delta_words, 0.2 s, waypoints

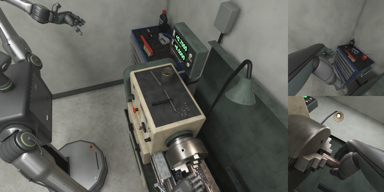R 284 989 231, 78 38 49, 34 -92 17, 31, tips 17 28 148, 24 77 149, 5 77 149, -14 75 144, -33 75 129. L -397 604 1031, 67 74 6, 11 -2 -99, 114, tips 18 13 147, 25 -124 148, 5 -124 149, -15 -125 145, -33 -123 122. Camera 2075, 0 79 62, 100 -1 0

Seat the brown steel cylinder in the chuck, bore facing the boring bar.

R left 3 up 2 away 7 tipaway 0 close 15t505540486i500481493m500494498r500496499l500500500 L left 1 tipaway 0
